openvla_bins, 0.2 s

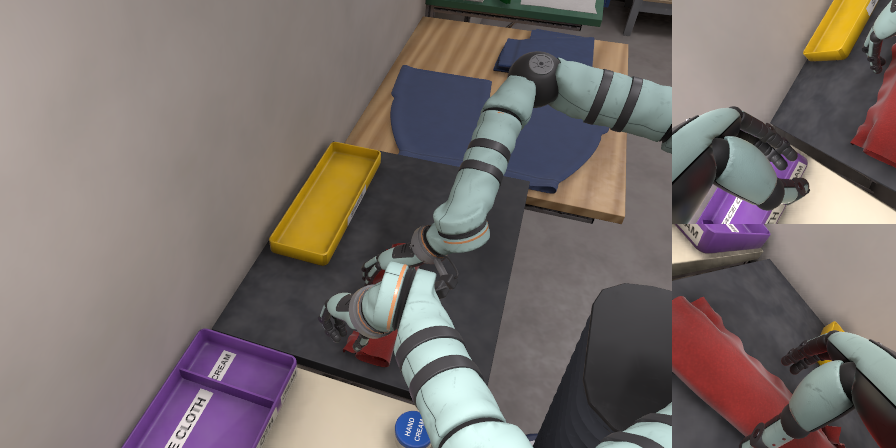R 100 117 1025, 1 73 69, -95 -21 24, 76, tips 12 -5 105, 18 84 105, 3 84 105. L 18 166 836, 2 73 68, 75 44 -50, 19, tips 13 -24 104, 18 -55 106, 4 -55 105. Base. Camera 1695, -2 -73 -68

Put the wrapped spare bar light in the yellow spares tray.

128 136 136 128 128 128 241 128 128 128 128 128 128 128 128 128 128 128 128 128 128 128 61 128 128 128 128 128 128 128 128 128 128 128 128
